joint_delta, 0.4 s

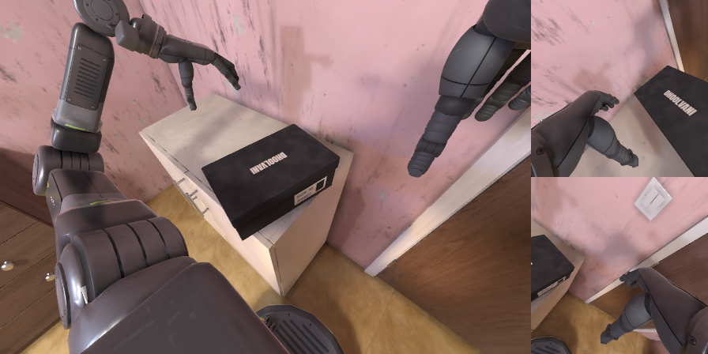R joints 140 11 -79 104 -83 100 -86, 365 52 343, 0 0 -100, 100 0 0, 96, tips 15 -12 123, 21 106 124, 4 106 125, -13 107 122, -28 104 102. L joints -30 78 83 107 103 -90 -9, 362 481 271, 13 -5 -99, -93 34 -14, 96, tips 15 12 123, 21 -106 124, 4 -107 125, -13 -107 122, -28 -104 102. Torso joints 186. Camera 130 60 484, 42 50 -76, 68 -72 -11

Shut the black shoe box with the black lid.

done
